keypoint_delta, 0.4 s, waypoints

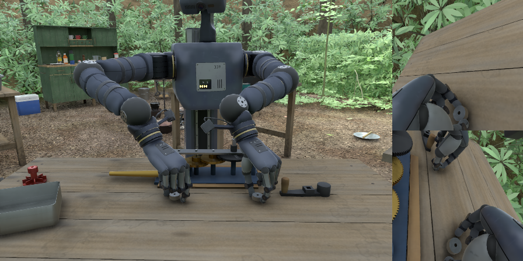R -56 345 650, 0 100 0, 79 0 -61, 23, tips 15 20 124, 15 73 125, 6 44 74, -10 40 66, -21 39 60. L 145 346 644, 0 100 0, -59 0 81, 9, tips 16 -31 122, 16 -66 124, 6 -44 71, -10 -41 63, -21 -40 57. Base. Camera 360, 0 27 96, 100 1 0

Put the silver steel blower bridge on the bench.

R497464509497500507500500497t500497501i499504501m500500500r500500500l499500500 L502461511488499522510499482t499516502i499488502m500500502r500501503l500500502 B500500500
